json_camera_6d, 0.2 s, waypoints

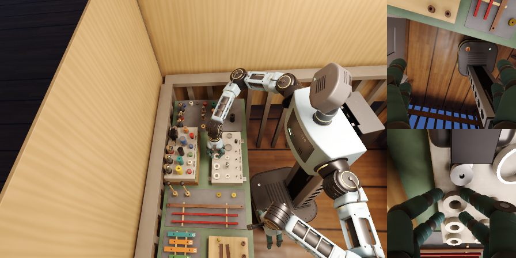R 127 142 1401, 11 68 72, 99 -2 -13, 20, tips 19 -18 131, 19 18 131, -19 18 131, -19 -18 131. L 293 387 968, 12 51 85, -19 -83 53, 112, tips 19 66 131, 19 -66 131, -19 -66 131, -19 66 131. Base. Camera 2176, -12 -51 -85
{"right": {"position": [0.127, 0.142, 1.401], "rotation": [0.075, -0.729, 0.680, 0.992, -0.018, -0.129], "gripper": 0.020, "thumb": [0.019, -0.018, 0.131], "index": [0.019, 0.018, 0.131], "middle": [-0.019, 0.018, 0.131], "ring": [-0.019, -0.018, 0.131]}, "left": {"position": [0.293, 0.387, 0.968], "rotation": [-0.974, 0.226, 0.003, -0.191, -0.829, 0.526], "gripper": 0.112, "thumb": [0.019, 0.066, 0.131], "index": [0.019, -0.066, 0.131], "middle": [-0.019, -0.066, 0.131], "ring": [-0.019, 0.066, 0.131]}, "base": [0.000, 0.000, 0.000]}

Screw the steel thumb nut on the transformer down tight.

{"right": {"position": [0.149, 0.129, 1.405], "rotation": [0.075, -0.729, 0.680, 0.992, -0.018, -0.129], "gripper": 0.020, "thumb": [0.019, -0.018, 0.131], "index": [0.019, 0.018, 0.131], "middle": [-0.019, 0.018, 0.131], "ring": [-0.019, -0.018, 0.131]}, "left": {"position": [0.293, 0.387, 0.968], "rotation": [-0.974, 0.227, 0.003, -0.191, -0.829, 0.525], "gripper": 0.112, "thumb": [0.019, 0.066, 0.131], "index": [0.019, -0.066, 0.131], "middle": [-0.019, -0.066, 0.131], "ring": [-0.019, 0.066, 0.131]}, "base": [0.000, 0.000, 0.000]}
